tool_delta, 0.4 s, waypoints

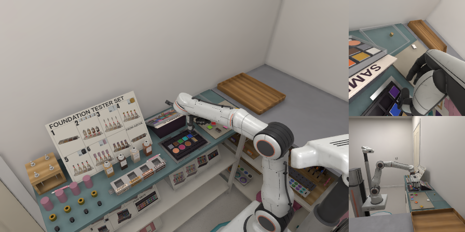R 121 891 933, 3 100 0, 62 -2 78, 11, tips 25 43 154, 25 90 157, 9 62 105, -14 57 92, -30 56 83. Base. Camera 930, 0 66 75, 100 0 0

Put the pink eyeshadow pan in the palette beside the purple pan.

R460541493500502444499t500500500i500499500m500500500r500500501l501499502 B500500500
